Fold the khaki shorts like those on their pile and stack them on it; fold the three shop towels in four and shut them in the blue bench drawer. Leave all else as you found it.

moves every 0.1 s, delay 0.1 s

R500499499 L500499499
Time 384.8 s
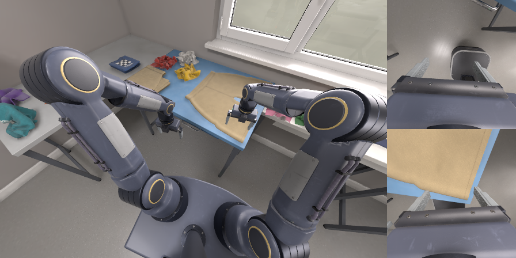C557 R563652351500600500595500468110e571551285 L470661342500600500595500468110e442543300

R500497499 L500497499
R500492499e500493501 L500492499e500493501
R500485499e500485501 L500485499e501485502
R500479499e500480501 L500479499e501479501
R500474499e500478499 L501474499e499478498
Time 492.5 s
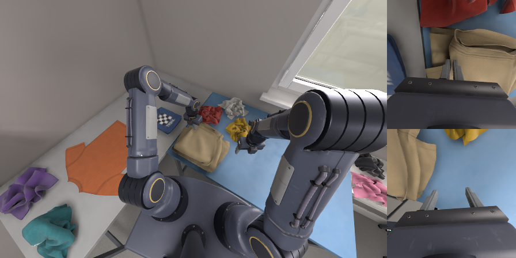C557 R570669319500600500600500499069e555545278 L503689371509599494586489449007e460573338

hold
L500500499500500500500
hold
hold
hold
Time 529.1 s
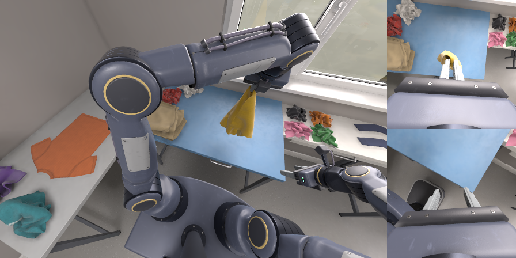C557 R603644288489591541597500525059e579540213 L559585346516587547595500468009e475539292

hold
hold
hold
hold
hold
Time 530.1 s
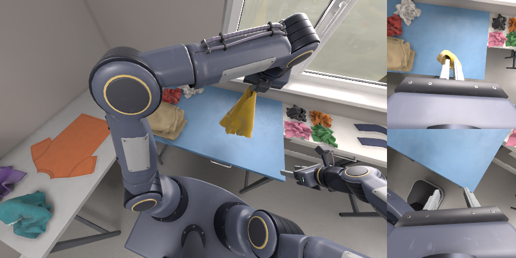C557 R603644288489591541597500525059e579540213 L559585346516587547595500468009e475539292

hold
hold
hold
hold
hold
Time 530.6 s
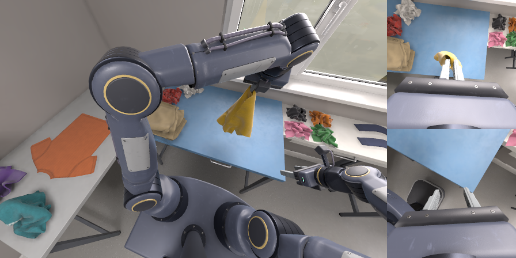C557 R603644288489591541597500525059e579540213 L559585346516587547595500468009e475539292

hold
hold
hold
hold
hold
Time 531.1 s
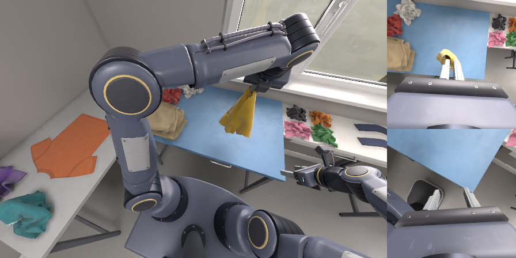C557 R603644288489591541597500525059e579540213 L559585346516587547595500468009e475539292

hold
hold
hold
hold
hold
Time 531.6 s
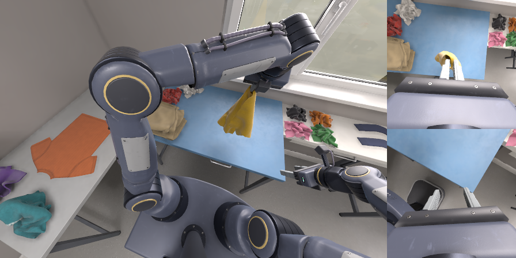C557 R603644288489591541597500525059e579540213 L559585346516587547595500468009e475539292

hold
hold
hold
hold
hold
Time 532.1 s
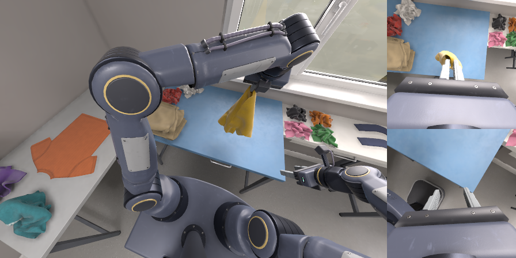C557 R603644288489591541597500525059e579540213 L559585346516587547595500468009e475539292

hold
hold
hold
hold
hold
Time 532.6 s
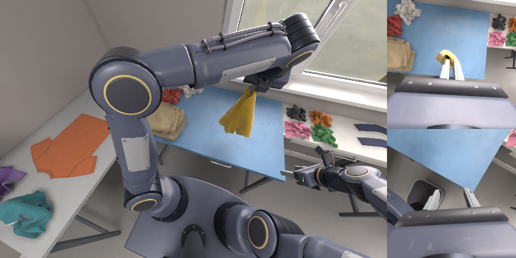C557 R603644288489591541597500525059e579540213 L559585346516587547595500468009e475539292

hold
hold
hold
hold
hold
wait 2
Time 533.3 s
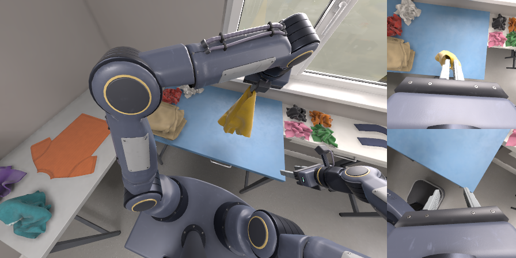C557 R603644288489591541597500525059e579540213 L559585346516587547595500468009e475539292

hold
hold
hold
hold
hold
hold
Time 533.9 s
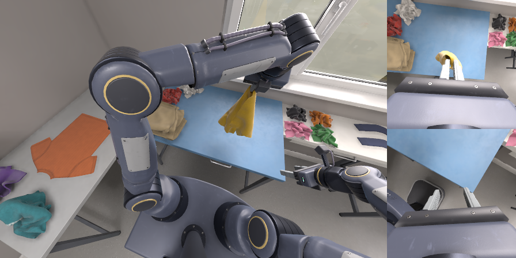C557 R603644288489591541597500525059e579540213 L559585346516587547595500468009e475539292

hold
hold
hold
hold
hold
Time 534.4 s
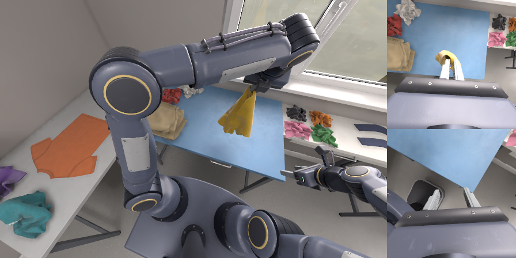C557 R603644288489591541597500525059e579540213 L559585346516587547595500468009e475539292

hold
hold
hold
hold
hold
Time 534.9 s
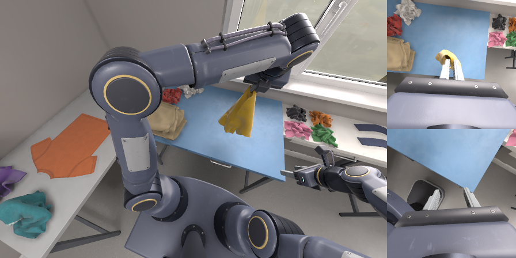C557 R603644288489591541597500525059e579540213 L559585346516587547595500468009e475539292

hold
hold
hold
hold
hold
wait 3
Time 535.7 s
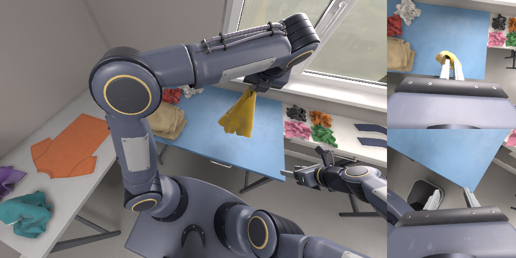C557 R603644288489591541597500525059e579540213 L559585346516587547595500468009e475539292

hold
hold
R498500501501499500500
R496502507505497501500 L496499501499500500500
R494504513509495503500 L494498504498500500500
R493504517511494504500 L493497506498500501500
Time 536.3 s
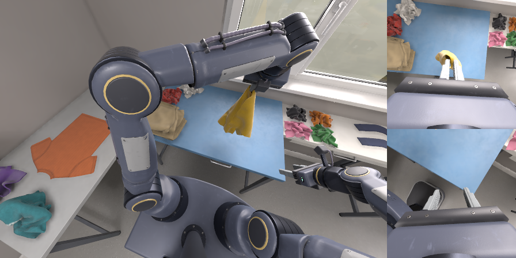C557 R602645290487588545596500528059e580540214 L558585346516587547595500468009e475539292

R493504518511494503497 L493498505498500501500
R493505517511493503500 L493498505498500501500
R492505517511493504500 L493498505497500501500
R493504517511494504500 L493498505497500501500
R494504517511494504495 L493498505498500500500
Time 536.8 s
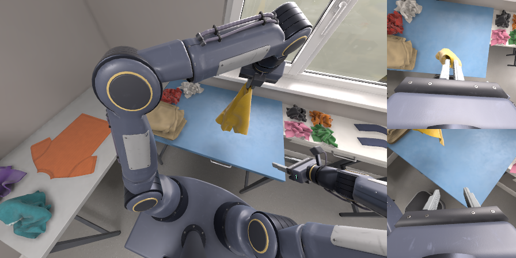C557 R598649300473576560592501540056e585539233 L555585350514590542595500468009e475539294

R493504517512493505500 L493497505498500500500
R493505518512493505500 L493498505498500501500
R494505518511494505500 L493499505497500501500
R493505517511494506500 L493498505497500501500
R493504517511494506500 L492497505
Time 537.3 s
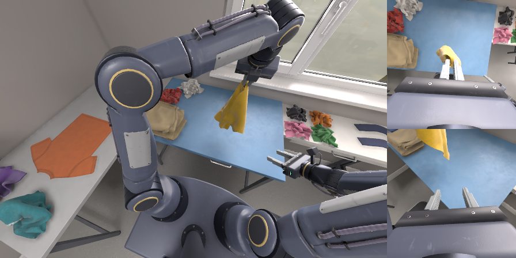C557 R596651309460561569587500550054e591543251 L552584353513592538595500468009e474540296

R493504517510494506497 L493498504498500501500
R493505517510493506500 L493498504498500501500
R493505517510493507500 L493498505497500501500
R493505516509494507500 L493498505
R493504515508495506500e513523523 L493498505498500500500
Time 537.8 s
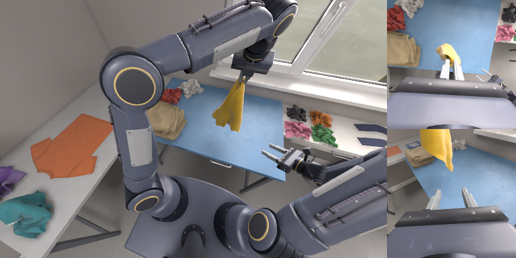C557 R593654319445542573580500560051e601554266 L549583356511593534595500468009e474541298

R495502509506497504500
hold
L498499499
hold
hold
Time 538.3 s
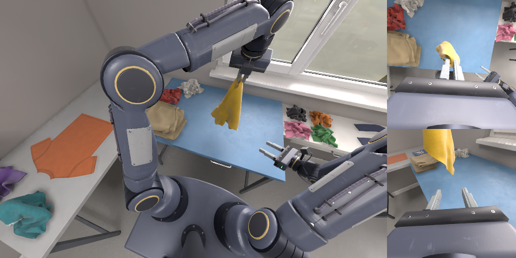C557 R591656322441534573578500563051e605560272 L548583357511594533595500468009e474541299

hold
hold
hold
hold
hold
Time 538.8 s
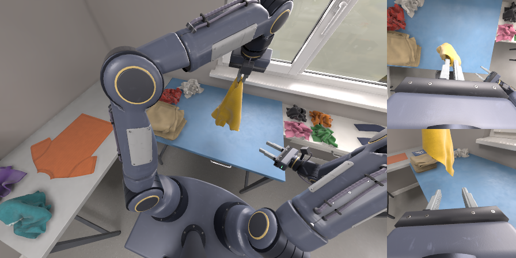C557 R591656322441534573578500563051e605560272 L548583357511594533595500468009e474541299

hold
hold
hold
hold
hold
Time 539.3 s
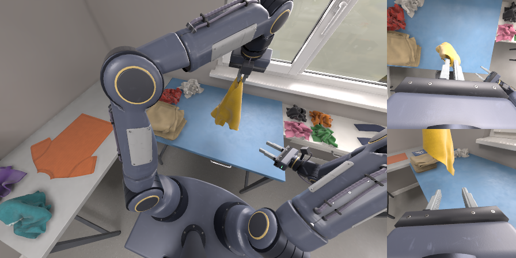C557 R591656322441534573578500563051e605560272 L548583357511594533595500468009e474541299

hold
hold
hold
hold
hold
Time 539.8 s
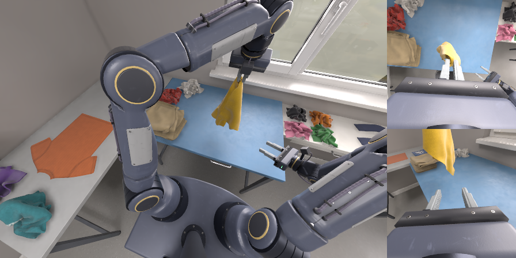C557 R591656322441534573578500563051e605560272 L548583357511594533595500468009e474541299

hold
hold
hold
hold
hold
R493502511502497502500 L499494499
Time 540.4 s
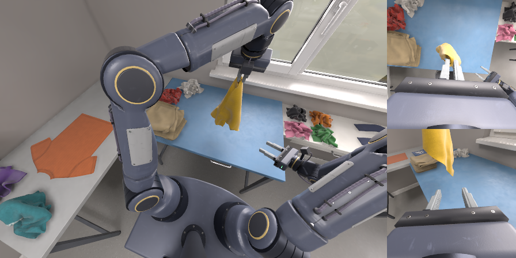C557 R591656322441534573578500563051e605560272 L548583357511594533595500468009e474541299

R487505522504495504500 L499489499
R484506527505494504500 L499488500
R484506525505495504500 L498489499
R484505524504496504500 L498489498
R484504523504496504503 L499489499
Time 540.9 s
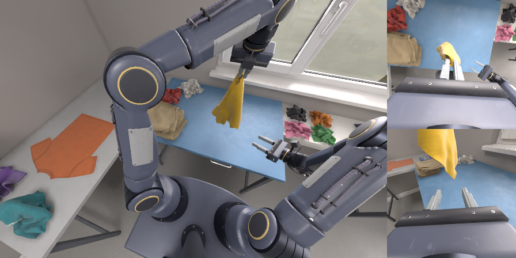C557 R584659335432524569571500570051e607570282 L548578357511594533595500468009e475541299

R484504522504496503500 L499491499
R485505520503498502500 L499493499
R484505519502499501500e493511515 L498495499
R483504518501499501500 L498496499
R484503516
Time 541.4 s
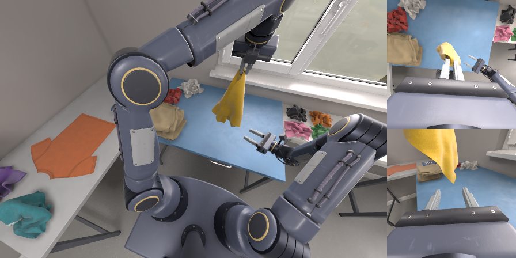C557 R576662346428518567568500574054e605576289 L548574357511594533595500468009e476541299

R484503516 L499499499
R484504515
R484503515
R484503514
R484503513
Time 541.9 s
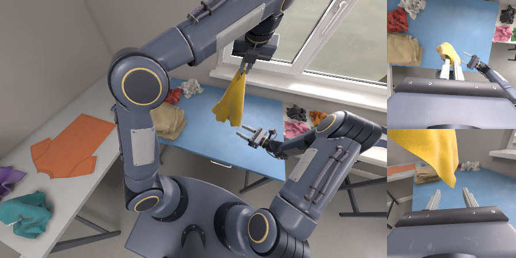C557 R568664355428517567568500574054e601579294 L548574357511594533595500468009e476541299

R485502512
R485502512
R484502511
R485502509
R490501505
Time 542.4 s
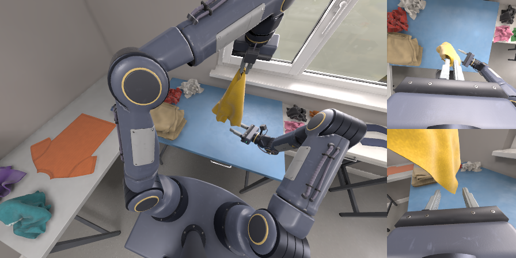C557 R560665361428517567568500574054e598581298 L548574357511594533595500468009e476541299

hold
hold
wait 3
R501499498
hold
hold
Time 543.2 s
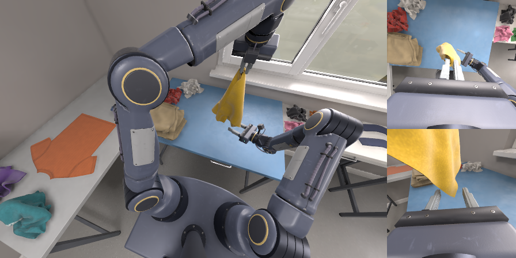C557 R560665361428518567568500573054e598581298 L548574357511594533595500468009e476541299

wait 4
R499499499500500500489
hold
hold
hold
R499499500500500500490
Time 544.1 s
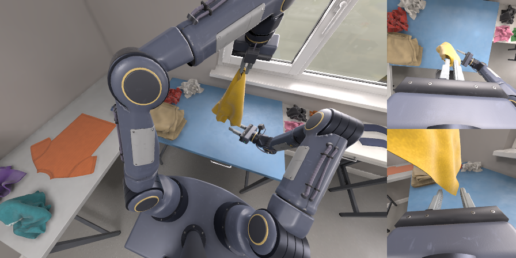C557 R560665361428518567568500573043e598581298 L548574357511594533595500468009e476541299

hold
hold
R499499499500500500489
hold
hold
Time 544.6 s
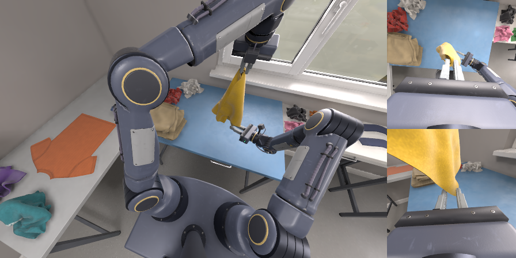C557 R559665362428518567568500573022e598581298 L548574357511594533595500468009e476541299

hold
R500499499500500500490
hold
hold
R499499499501500500496
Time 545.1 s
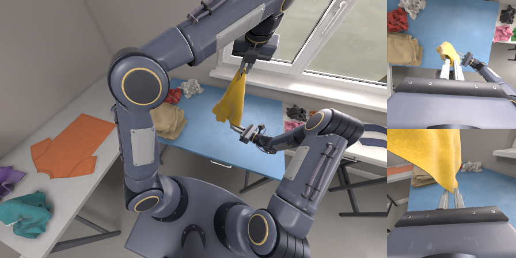C557 R560665361428518567568500573012e598581298 L548574357511594533595500468009e476541299

hold
R499499499
hold
hold
R499499500
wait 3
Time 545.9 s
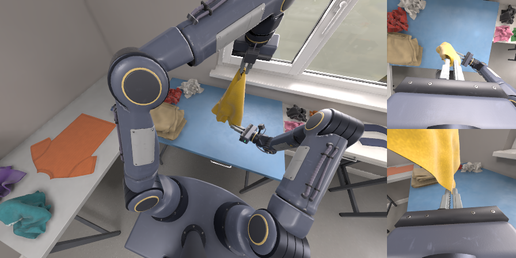C557 R560665362428517567568500573006e598581298 L548574357511594533595500468009e476541299

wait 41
R499499499500500499495
hold
R499499499500500500500
hold
hold
hold
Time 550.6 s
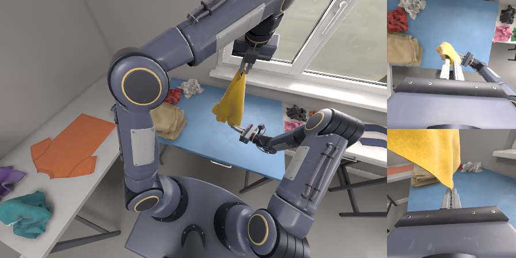C557 R559665361428517567568500573002e598580298 L548574357511594533595500468009e476541299

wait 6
R506487496497501496500e492480493 L493500502
R512474493493502493500 L487500505
R512468492492503492500 L483500506
R511470492492503492500 L483501506
R511469493492503491500 L483503506
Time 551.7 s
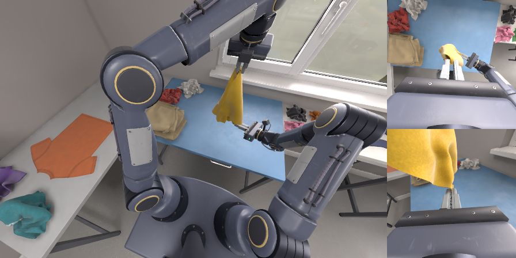C557 R564655359432530567570500571002e592564288 L543575359511594533595500468009e472541299

R510470493492504491500 L483503506
R508469493491504492500 L482503506
R505468494491504492500 L481504505
R503467495491504492500 L480505506
R502465496490504492500 L478507506500502500500
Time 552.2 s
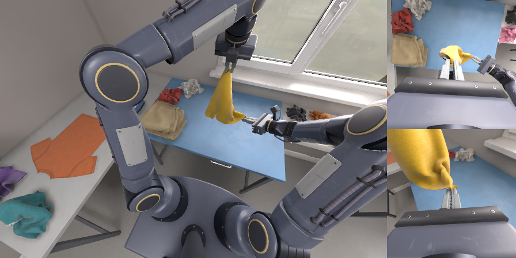C557 R569641356442549565575500567002e585549274 L535577362511594533595500468009e466540298

R502463496490505491500 L477510506500503500500
R501462496490505491500e477483470 L476512507500504500500
R501461496489506492500 L475514507500506500500
R500463496489506493500 L475514507500506500500
R501465496490505493500 L478513506500506500500
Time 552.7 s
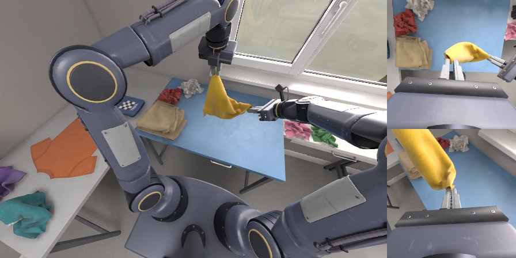C557 R570621354456568559580500560002e574538257 L523583367513594532592500462009e457539296

R501468496490505493500 L481512505500506500500
R501473497491505494500 L484510504500505500500
R500477498493504496500 L487507503500504500510
R499483499495503497500 L491504502500503500508
R499487499496502497500 L494502501500502500525
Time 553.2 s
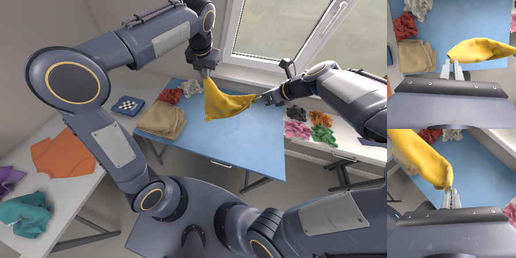C557 R571604353470582549585500552002e567536251 L513589370517594530588500452009e450539294

R498489499496502498500 L496501500
R497490499497501499500e491500505 L497501500500501500531
R497491500497501498500 L496501500500502500500
R497490500497501498500 L495502500501502500534
R497489500496502498500 L495503499502503500500
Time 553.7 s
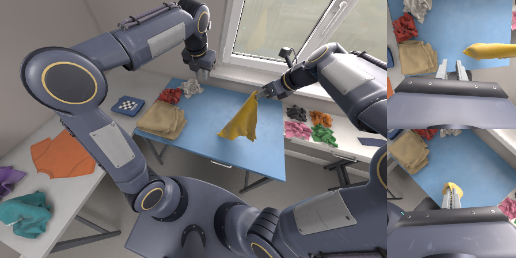C557 R570599353475586544587500550002e563536253 L511590371518594529586500449036e449539294

R497488500496502498500 L493505498502504499508
R496487500495501497500 L491508497504505497500
R495487500495501497500 L489511497506507496500
R494486500494502497500 L488513495508509495500
R495486501494502497500 L487515494508509493500
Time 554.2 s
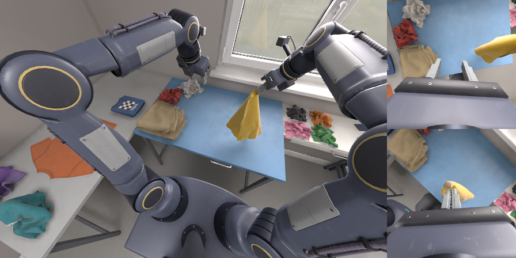C557 R568593354480590538588500548002e559536256 L507594370523591533582500442051e444538290

R495486501494501497500 L487518493509510492500
R495487501494501497500 L488519493509511492503
R495487501495501497500 L489520492509511491500
R495488501495501497500 L490520491509511491500
R495490500496501498500 L492520491508511491500
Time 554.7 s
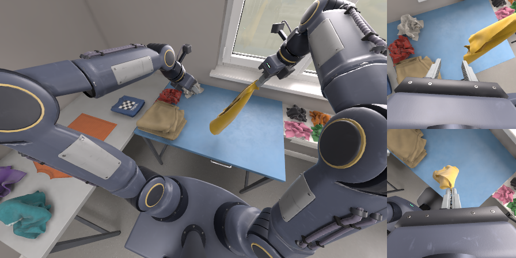C557 R565586355486595528589500545002e555538262 L501604367543581541569499428051e435538278

R495493500496501499500 L494520491507510492500
R496494500497500499500 L496521492507509492500
R496494500498500499500 L498521491506509492500
R497494500498500499500 L499523491505510492500
R497495500498500499500 L499523491505510492500
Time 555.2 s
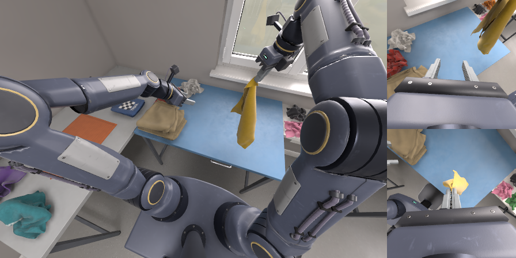C557 R563582356489597521590500544002e552541268 L497617363564566540554499416054e434539277

R496496500497500499500 L500525491505509491500
R496495500498500499500 L501526490506509491500
R497495500498500499500 L502527490505509491500
R497496499498500499500 L503527490505509491500
R497497500 L504529490504509491500
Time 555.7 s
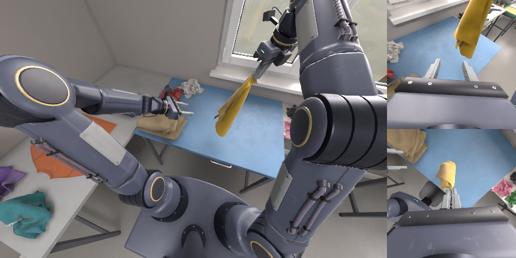C557 R561579356491598517589500545002e551543272 L498631358580550533539499408054e436542293

R497497500499500499500 L505530489504509491500
R497498500 L506531489504509491500
R497498499 L507530489503509491500
L505518493
R500499498 L502506496501502498500
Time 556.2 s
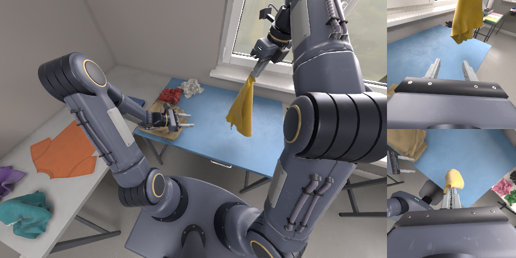C557 R559579357492598516589500545002e550543273 L500647353591535522524499403054e436554315

hold
hold
hold
hold
L502499499
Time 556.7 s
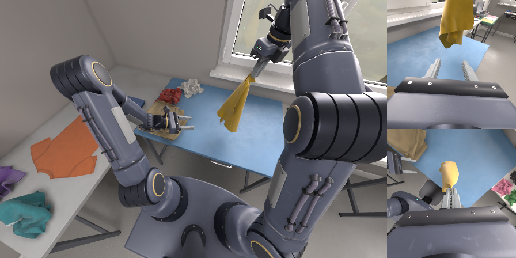C557 R559579357492598516589500545002e550543273 L500648353592534522523500403054e436554316

R501499498 L503500499
L502500498
hold
hold
hold
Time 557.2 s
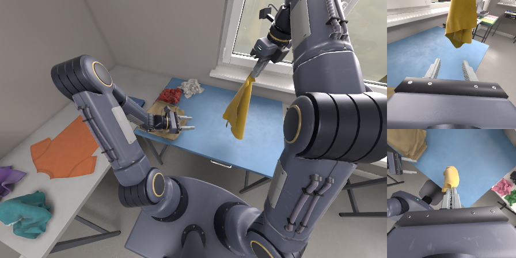C557 R559578357492598516589500545002e550543273 L501648353592534522523500403054e436554316

hold
hold
hold
hold
hold
